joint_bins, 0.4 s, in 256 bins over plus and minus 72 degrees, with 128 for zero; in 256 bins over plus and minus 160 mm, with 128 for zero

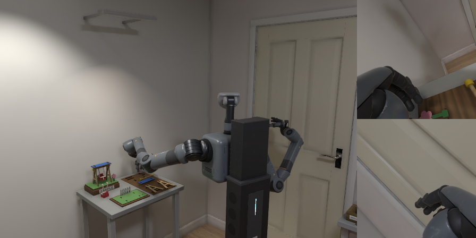R joints -17 12 91 127 -82 65 -139, 243 -533 377, 94 35 3, 34 -92 20, 96, tips 17 -13 122, 29 106 123, 6 107 125, -18 107 121. L joints 50 42 -26 63 79 -74 -46, 701 266 43, 0 1 -100, -52 85 1, 34, tips 17 -21 124, 26 -71 124, 6 -71 125, -13 -41 66. Torso joints 533. Base. Camera -1169 1048 776, 85 -50 -18, -51 -86 0

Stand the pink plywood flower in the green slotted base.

128 128 128 128 128 128 128 255 128 128 128 128 128 128 128 128 128 128 128 128 127 125 127 123 127 132 124 89 128 128 128 128 128 128 128 128 128 128 128 128 128 128 128 128
